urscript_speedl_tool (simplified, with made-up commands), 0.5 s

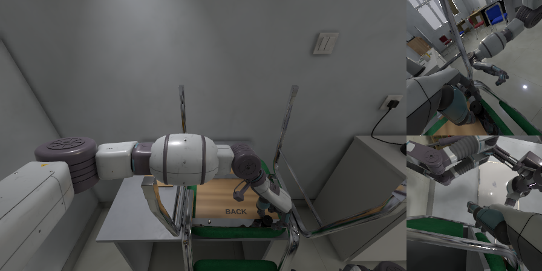R 320 706 214, -69 37 62, -72 -33 -61, 0, tips 83 118 98, 33 101 130, 7 105 137. L 220 564 307, 0 100 0, -96 0 27, 7, tips 5 -40 153, 40 -79 154, 9 -55 87. Base. Head 0 35. Camera 1402, 0 58 81, 100 0 0

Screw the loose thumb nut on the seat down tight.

right: speedl(in_tool([0.000, 0.000, 0.000, 0.00, 0.00, 0.00]), a=5)
right: rq_move(255)
right: set_thumb([0.000, 0.000, 0.000])
right: set_index([0.000, 0.000, 0.000])
right: set_middle([0.000, 0.000, 0.000])
left: speedl(in_tool([0.000, 0.000, 0.000, 0.00, 0.00, 0.00]), a=5)
left: rq_move(255)
left: set_thumb([0.027, -0.031, -0.007])
left: set_index([-0.019, 0.032, -0.008])
left: set_middle([0.000, 0.000, 0.000])
set_base([0.000, 0.000, 0.000])
set_head([0.00, 0.00])
